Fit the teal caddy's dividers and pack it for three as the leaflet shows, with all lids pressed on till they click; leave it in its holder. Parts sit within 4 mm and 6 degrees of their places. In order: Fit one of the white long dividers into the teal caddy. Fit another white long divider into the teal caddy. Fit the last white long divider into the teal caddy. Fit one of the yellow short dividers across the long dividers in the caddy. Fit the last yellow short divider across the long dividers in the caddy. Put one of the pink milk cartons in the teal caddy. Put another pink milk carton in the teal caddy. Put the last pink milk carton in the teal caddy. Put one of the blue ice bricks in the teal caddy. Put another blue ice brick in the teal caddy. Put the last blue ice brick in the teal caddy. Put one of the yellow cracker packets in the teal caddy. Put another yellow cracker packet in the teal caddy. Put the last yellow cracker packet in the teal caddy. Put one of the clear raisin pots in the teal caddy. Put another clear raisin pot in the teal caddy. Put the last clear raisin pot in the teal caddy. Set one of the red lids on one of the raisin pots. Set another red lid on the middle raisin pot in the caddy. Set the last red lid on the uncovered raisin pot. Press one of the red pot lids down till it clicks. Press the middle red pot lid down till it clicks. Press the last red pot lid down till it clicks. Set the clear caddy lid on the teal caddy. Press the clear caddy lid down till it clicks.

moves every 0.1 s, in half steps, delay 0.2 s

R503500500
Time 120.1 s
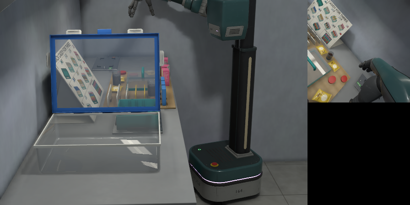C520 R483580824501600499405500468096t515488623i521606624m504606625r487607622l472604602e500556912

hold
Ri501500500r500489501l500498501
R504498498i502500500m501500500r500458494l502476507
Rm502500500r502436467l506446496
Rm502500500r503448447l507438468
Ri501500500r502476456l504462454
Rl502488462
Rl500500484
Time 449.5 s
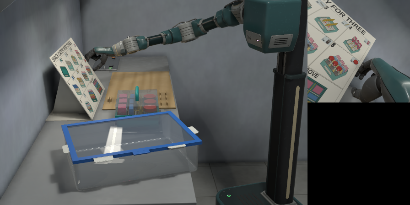C520 R421634763441581499419441499028t515525624i523568625m506568625r490540566l479539560e544600800

R503498475e491498488
R503496482
hold
hold
hold
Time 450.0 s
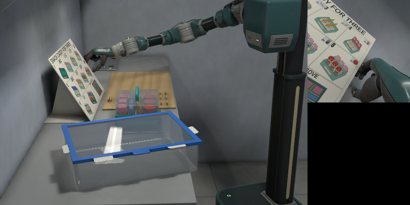C520 R421633758441581499419441499028t515525624i524568625m506568625r490540566l479539560e542600798

Ri501501500
R504496501
R516480512
R531462518
R549442511506496499500i499499500
R558436493511492498500
R553452475521486498500
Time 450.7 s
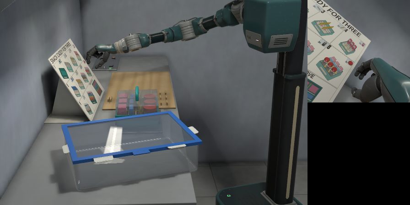C520 R425628760441581499419441498029t515525624i524569625m506568625r490540566l479539560e544598802

R545476463530482497500
R538490459534480495500
R537490457531478495500
R538490459531478495500
R540488460532480497500
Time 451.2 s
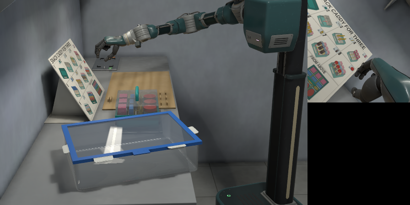C520 R438620752443581510420448470028t515525624i523568625m506568625r490540566l479539560e547590810

R540490460532480497500
R538492459532478497500
R538490459531478495500e488480493
R539490457531478495500e486478492
R538490459532478497500
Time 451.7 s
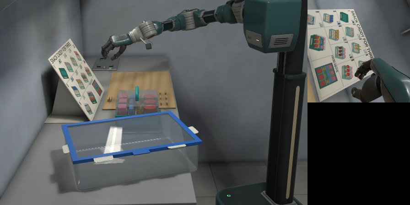C520 R448617742443579523427464442028t515525624i523568625m506568625r490540566l479539560e545585809

R538492459532480497500
R540492460531480495500
R540492460532478494500
R539492461532478497500
R539492461532480497500
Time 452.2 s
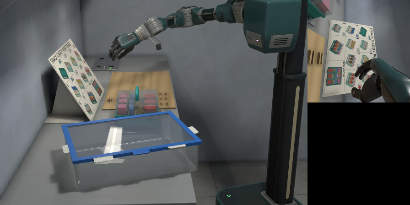C520 R457615732440572534439487422028t515525624i523568625m506568625r490540566l479539560e541582806

R540492460531480495500
R538490459531480495500
R538492459532478497500
R539492461532478497500
R540492463532480497500e476478465
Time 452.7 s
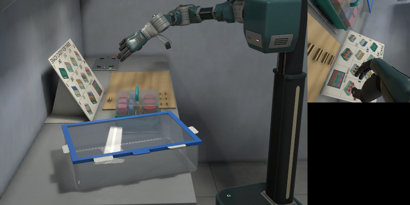C520 R467613721435563542456513411028t515525624i523568625m506568625r490540566l479539560e536578799

R541492461532480497500
R540492460532480497500
R539492461531480495500
R539492461531480495500
R540492463532478497500
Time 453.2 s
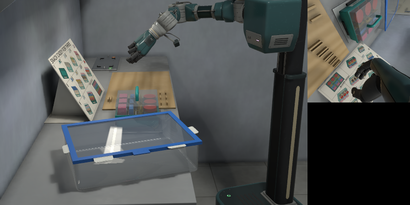C520 R475611712429554546472538412028t515525624i523568625m506568625r490540566l479539560e531574792

R540492463532478497500
R540492463532480497500
R539492461532480497500
R539492461532480497500
R540492463531480495500
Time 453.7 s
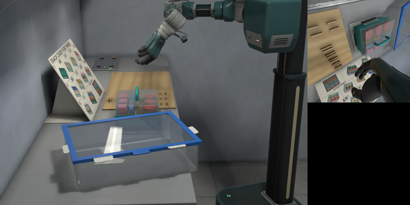C520 R485609703422543545490564423028t515525624i523568625m506568625r490540566l479539560e525570780

R540492463531480495500
R540492463532480497500
R540492463532480497500e492474440
R539492464532480497500
R537492467530482497500
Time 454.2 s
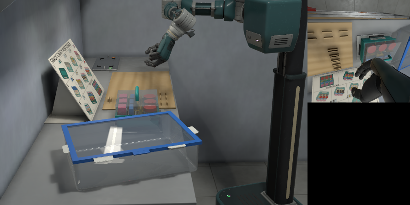C520 R494607693415533541506583445028t515525624i523568625m506568625r490540566l479539560e521565764

R529494474522486497500
R520494483514490498500
R512496491
R505500496503498500500
hold
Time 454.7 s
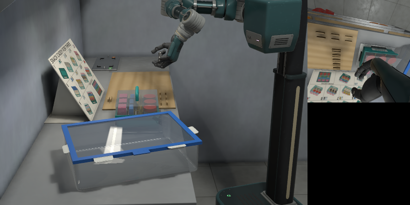C520 R501605686411528535515592464028t515525624i523568625m506568625r490540566l479539560e521560752

hold
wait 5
B500501500
B501505500
R502500497 B503512500
R504502495 B505519499
